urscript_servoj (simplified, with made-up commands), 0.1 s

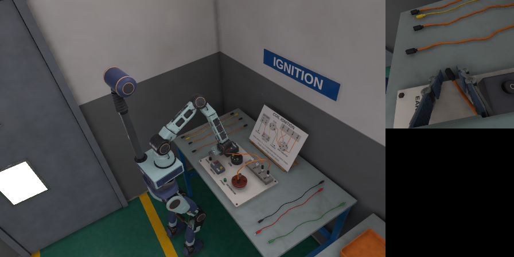R joints 0 58 -31 115 77 69 6, 420 -3 27, 7 66 -75, 99 -10 0, 38. Torso joints 398. Base. Camera -427 -1193 1518, 39 66 -65, 79 -60 -14
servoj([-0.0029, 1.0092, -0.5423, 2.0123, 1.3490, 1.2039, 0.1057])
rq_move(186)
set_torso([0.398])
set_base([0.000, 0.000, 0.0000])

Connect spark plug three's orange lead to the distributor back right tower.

servoj([-0.0046, 1.0145, -0.5421, 2.0105, 1.3570, 1.1882, 0.0986])
rq_move(254)
set_base([0.000, 0.000, -0.0003])
